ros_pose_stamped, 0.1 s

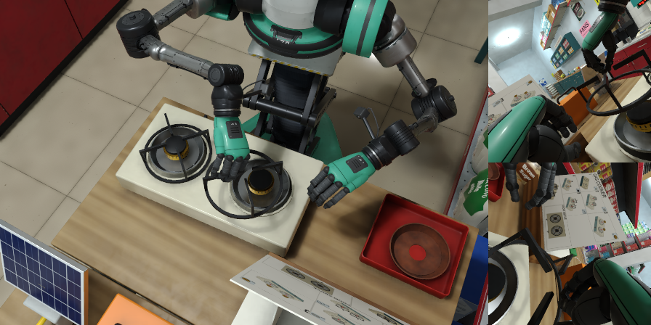R 593 25 236, 39 -17 -90, 67 72 15, 0, tips 16 41 123, 21 56 126, 2 54 125, -12 49 121, -27 52 110. L 549 229 201, 41 -39 -83, -69 47 -56, 14, tips 15 -32 124, 21 -61 125, 4 -61 126, -12 -62 121, -28 -64 109. Base. Camera 1040 279 1150, -46 -22 -86, -38 93 -3
right_pose: {position: {x: 0.5927, y: 0.0251, z: 0.2359}, orientation: {x: 0.372, y: 0.902, z: -0.006, w: 0.220}}
right_gripper: {position: 0.0000}
right_thumb: {thumb_x: 0.0163, thumb_y: 0.0411, thumb_z: 0.1230}
right_index: {index_x: 0.0215, index_y: 0.0557, index_z: 0.1258}
right_middle: {middle_x: 0.0022, middle_y: 0.0542, middle_z: 0.1248}
right_ring: {ring_x: -0.0119, ring_y: 0.0489, ring_z: 0.1208}
right_little: {little_x: -0.0273, little_y: 0.0518, little_z: 0.1096}
left_pose: {position: {x: 0.5487, y: 0.2287, z: 0.2008}, orientation: {x: -0.434, y: 0.852, z: -0.278, w: 0.097}}
left_gripper: {position: 0.0143}
left_thumb: {thumb_x: 0.0150, thumb_y: -0.0321, thumb_z: 0.1243}
left_index: {index_x: 0.0210, index_y: -0.0614, index_z: 0.1251}
left_middle: {middle_x: 0.0036, middle_y: -0.0614, middle_z: 0.1256}
left_ring: {ring_x: -0.0123, ring_y: -0.0618, ring_z: 0.1213}
left_little: {little_x: -0.0276, little_y: -0.0640, little_z: 0.1089}
base: {forward: 0.0000, left: 0.0000, turn_left: 0.000}

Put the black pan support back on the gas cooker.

right_pose: {position: {x: 0.5578, y: 0.0483, z: 0.2224}, orientation: {x: 0.325, y: 0.921, z: 0.006, w: 0.214}}
right_thumb: {thumb_x: 0.0178, thumb_y: 0.0784, thumb_z: 0.1009}
right_index: {index_x: 0.0185, index_y: 0.0272, index_z: 0.1099}
right_middle: {middle_x: 0.0052, middle_y: 0.0402, middle_z: 0.1168}
right_ring: {ring_x: -0.0118, ring_y: 0.0490, ring_z: 0.1210}
right_little: {little_x: -0.0271, little_y: 0.0525, little_z: 0.1096}
left_pose: {position: {x: 0.5485, y: 0.2287, z: 0.2008}, orientation: {x: -0.434, y: 0.852, z: -0.277, w: 0.097}}
left_gripper: {position: 0.0140}
left_thumb: {thumb_x: 0.0149, thumb_y: -0.0324, thumb_z: 0.1242}
left_index: {index_x: 0.0211, index_y: -0.0619, index_z: 0.1252}
left_middle: {middle_x: 0.0036, middle_y: -0.0613, middle_z: 0.1257}
left_ring: {ring_x: -0.0123, ring_y: -0.0614, ring_z: 0.1213}
left_little: {little_x: -0.0277, little_y: -0.0642, little_z: 0.1089}
base: {forward: -0.0002, left: 0.0002, turn_left: 0.001}
